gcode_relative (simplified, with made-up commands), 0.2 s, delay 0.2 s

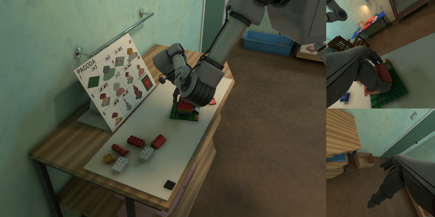R 401 -303 993, 1 -10 -100, 100 1 1, 96, tips 15 -12 123, 26 105 124, 5 106 125, -16 106 122, -40 102 103. L 239 340 830, -2 2 -100, 50 87 1, 64, tips 15 -7 124, 24 -86 125, 5 -85 125, -12 -43 55, -28 -41 50. Base. Camera -720 797 1583, 76 -28 -59, -35 -94 0

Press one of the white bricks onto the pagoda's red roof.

T2 G91 G1 X-1.1 Y0.0 Z17.1 A0.0 B0.0 C0.0 S80.9
T2 M100 (middle) 0.0 0.9 0.1
T2 M100 (ring) 0.2 -0.5 3.0
T2 M100 (little) 0.2 0.9 3.0
